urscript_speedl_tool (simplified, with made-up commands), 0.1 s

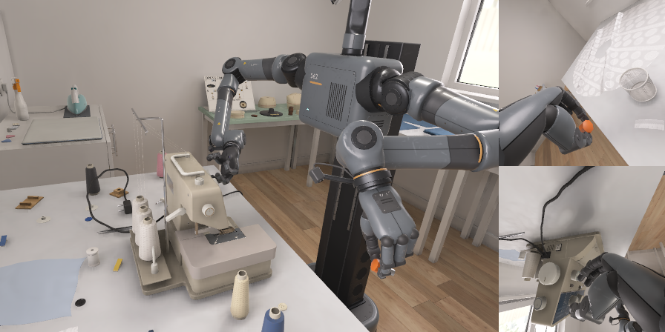R -90 398 933, -44 -32 -84, 36 79 -49, 42, tips 17 17 123, 26 76 125, 6 76 124, -13 40 67. L 256 362 451, 20 98 0, -20 5 98, 9, tips 16 -25 124, 24 -57 124, 6 -46 63, -14 -43 56. Base. Camera 1312, 2 38 92, 100 -6 0

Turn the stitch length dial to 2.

right: speedl(in_tool([0.075, -0.061, 0.028, -0.27, -0.88, -0.87]), a=5)
right: rq_move(143)
right: set_thumb([0.000, 0.000, 0.000])
right: set_index([0.000, 0.000, 0.000])
right: set_middle([0.000, 0.000, 0.000])
right: set_ring([0.000, 0.000, 0.000])
left: speedl(in_tool([0.005, 0.000, -0.001, 0.00, 0.00, 0.00]), a=5)
left: rq_move(255)
left: set_thumb([0.000, 0.000, 0.000])
left: set_index([0.000, 0.000, 0.000])
left: set_middle([0.000, 0.000, 0.000])
left: set_ring([0.000, 0.000, 0.000])
set_base([0.000, 0.000, 0.00])
